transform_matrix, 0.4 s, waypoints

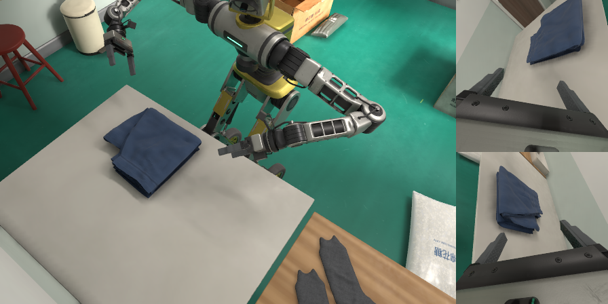R 433 -263 187, 46 79 -41, 58 9 81, 110. L 414 279 177, 67 -62 -42, -58 -9 -81, 110. Base. Camera 848 691 1052, -41 -39 -82, -71 70 2
right matrix: -0.676 0.578 0.458 0.433 0.610 0.090 0.787 -0.263 0.414 0.811 -0.413 0.187; gripper: 0.110
left matrix: -0.462 -0.583 0.669 0.414 -0.783 -0.086 -0.615 0.279 0.416 -0.808 -0.417 0.177; gripper: 0.110
base: 0.000 0.000 0.000

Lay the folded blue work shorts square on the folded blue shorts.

done
